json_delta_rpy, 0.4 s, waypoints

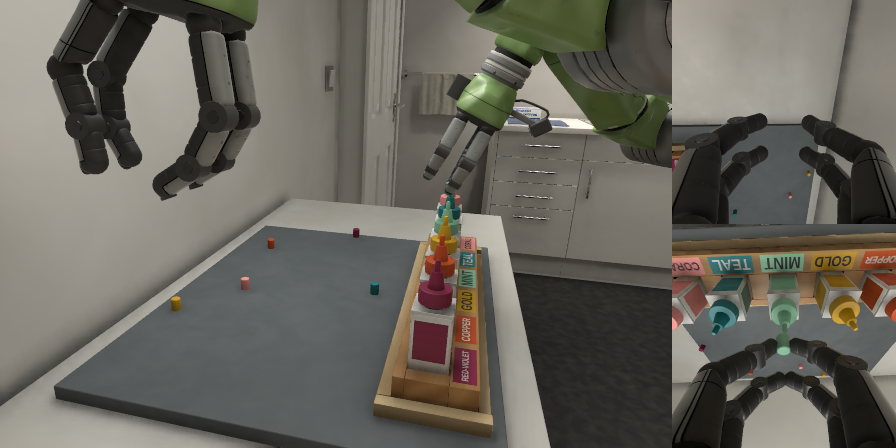R 421 -45 208, 43 0 -90, 2 100 1, 8, tips 18 -12 146, 18 12 146, -18 7 144, -18 -5 143. L 596 383 297, 23 8 -97, 97 4 24, 33, tips 18 24 147, 18 -24 147, -18 -24 146, -18 24 147. Base. Camera 403 651 355, 23 -92 -31, -97 -25 2

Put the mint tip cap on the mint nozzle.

{"right": {"position": {"x": 0.4, "y": 0.0, "z": -3.3}, "rotation": {"roll": -0.1, "pitch": 0.2, "yaw": -0.1}, "grip": 0.00, "thumb": {"thumb_x": 0.0, "thumb_y": 8.9, "thumb_z": -3.9}, "index": {"index_x": 0.0, "index_y": -14.1, "index_z": -5.6}, "middle": {"middle_x": 0.0, "middle_y": -5.9, "middle_z": -2.5}, "ring": {"ring_x": 0.0, "ring_y": 5.6, "ring_z": -3.0}}, "left": {"position": {"x": 0.5, "y": 0.2, "z": -0.1}, "grip": 0.27, "index": {"index_x": 0.0, "index_y": -1.0, "index_z": -0.1}, "middle": {"middle_x": 0.0, "middle_y": -0.1, "middle_z": -0.4}, "ring": {"ring_x": 0.0, "ring_y": -0.1, "ring_z": 0.1}}, "base": {"forward": 0.1, "left": 0.0, "turn_left": 0.0}}
